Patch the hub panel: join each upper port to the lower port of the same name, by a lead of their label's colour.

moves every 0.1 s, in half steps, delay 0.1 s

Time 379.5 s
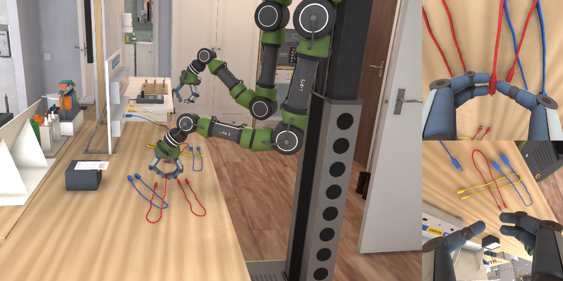C518 R475597683482594471584500446021t500480630i512519631m488519631e564592658 L467645578496599510400497491007t500513629i512488630m488488630e570592550

L468406476512448501500i500505498m500505498
L458400469516432501500
L452400465518424502500
L453406463517426504500
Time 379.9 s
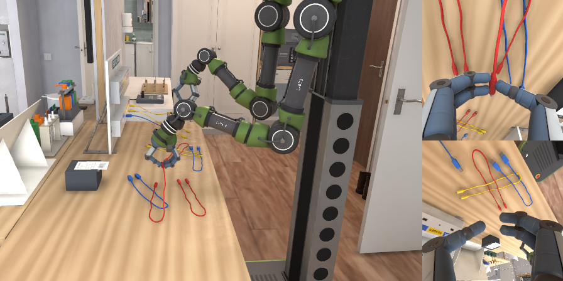C518 R475597683482594471584500446021t500480630i512519631m488519631e564592658 L462630574492599515407498464006t500512629i512489630m488489630e564591552

L454412464514436505500
L458424469508456503500
L466438475503474502500
L480460484
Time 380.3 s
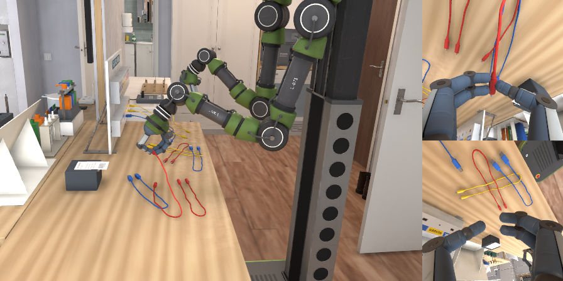C518 R475597683482594471584500446021t500480630i512519631m488519631e564592658 L454616569485597518423500436006t500512629i512489630m488489630e555589553

hold
hold
hold
hold
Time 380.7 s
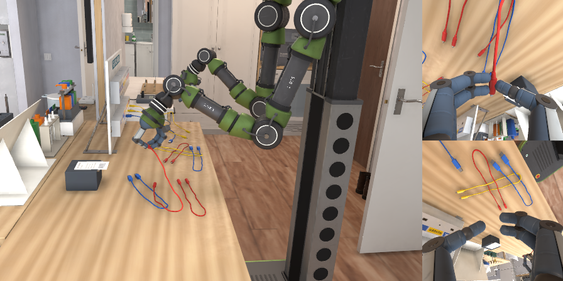C518 R475597683482594471584500446021t500480630i512519631m488519631e564592658 L452613568484597518426500433006t500512629i512489630m488489630e553589553

hold
hold
hold
hold
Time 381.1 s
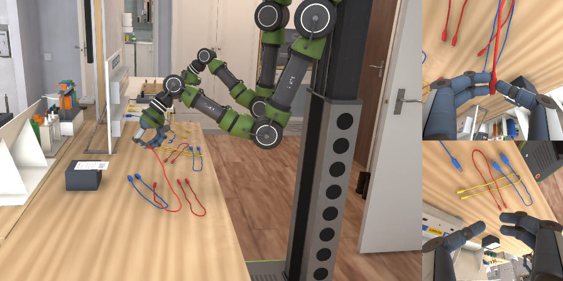C518 R475597683482594471584500446021t500480630i512519631m488519631e564592658 L452613568484597517426500433006t500512629i512489630m488489630e553589553

hold
hold
hold
hold
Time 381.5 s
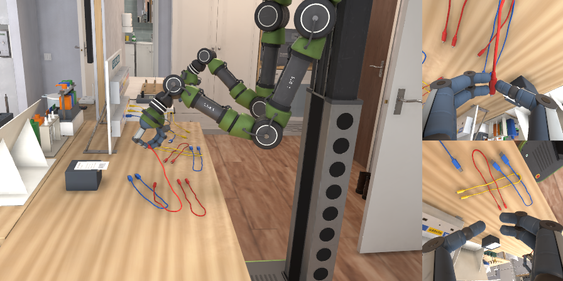C518 R475597683482594471584500446021t500480630i512519631m488519631e564592658 L452613568484597517426500433006t500512629i512489630m488489630e553589553

hold
hold
hold
hold
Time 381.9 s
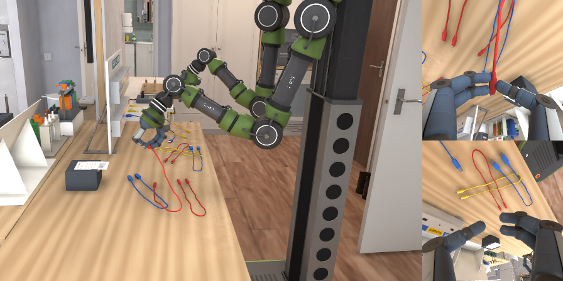C518 R475597683482594471584500446021t500480630i512519631m488519631e564592658 L452613568484597517426500433006t500512629i512489630m488489630e553589553

hold
B500499500
B500496500
B500492500
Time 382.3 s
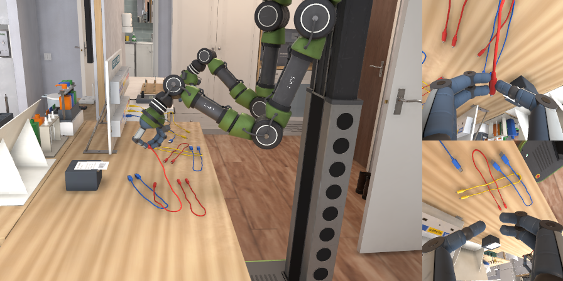C518 R475597683482594471584500446021t500480630i512519631m488519631e564592658 L452613568484597517426500433006t500512629i512489630m488489630e553589553

B500487500
B500481500
B500476500
B500471500
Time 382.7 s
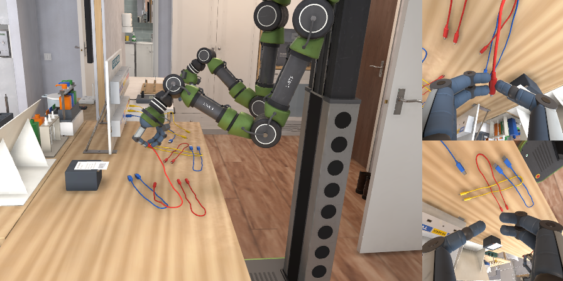C518 R474597688482594472584500446021t500480630i512519631m488519631e564592663 L451613572484597518426500433006t500512629i512489630m488489630e553589559

B500467500
B500463500
B500459500
B500454500
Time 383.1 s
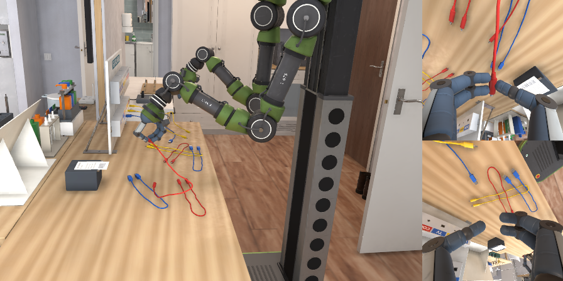C518 R473597702482594472584500446021t500480630i512519631m488519631e562592677 L449613587484597518426500433006t500512629i512489630m488489630e551589573

B500450500
B500447500
B499444500
B499441500
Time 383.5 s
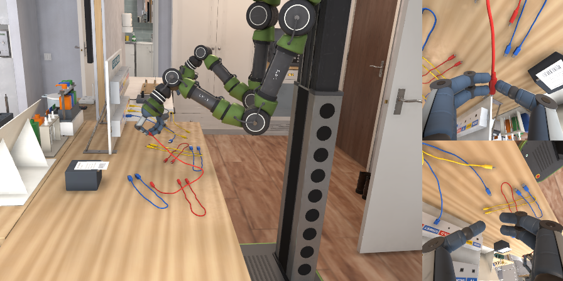C518 R469597727482594472584500446021t500480630i512519631m488519631e559592705 L446613611484597518426500433006t500512629i512489630m488489630e547589600

B500439500
B500437499
B500434499
B500432500
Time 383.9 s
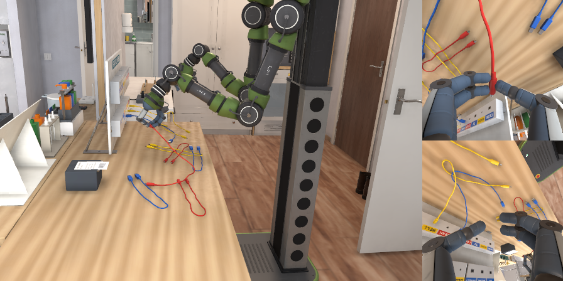C518 R466597754482594472584500446021t500480630i512519631m488519631e555592732 L443613639484597518426500433006t500512629i512489630m488489630e544589628

B500432500
B500431500
B500431500
B500431500
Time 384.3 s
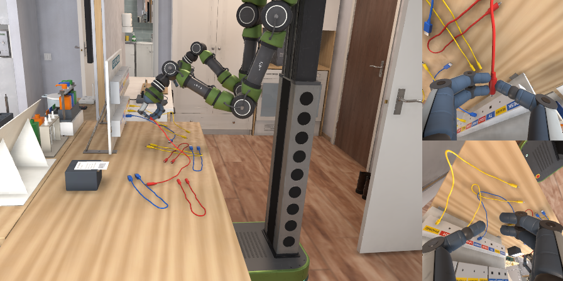C518 R463597785482594471584500446021t500480630i512519631m488519631e551592763 L439613669484597517426500433006t500512629i512489630m488489630e540589658

B500431500
B500432500
B500433500
Li500506497 B500435500
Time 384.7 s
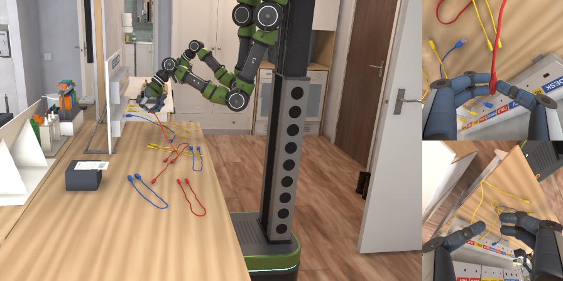C518 R459597811482594471584500446021t500480630i512519631m488519631e548592785 L436613695484597517426500433006t500512629i512489630m488489630e537589681

B500436500
B499439500
B499442500
B500445500
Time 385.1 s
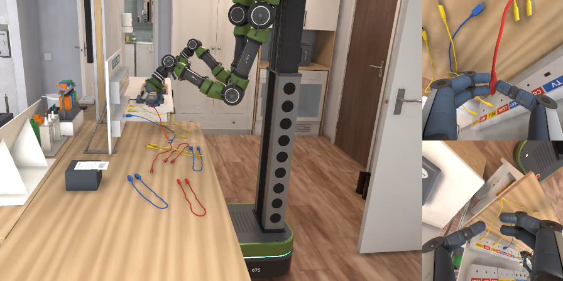C518 R455597842482594471584499446021t500480630i512519631m488519631e544592819 L432613727484597517426500433006t500512629i512489630m488489630e533589715

B500447499
B500451500
B500455500
B500459500
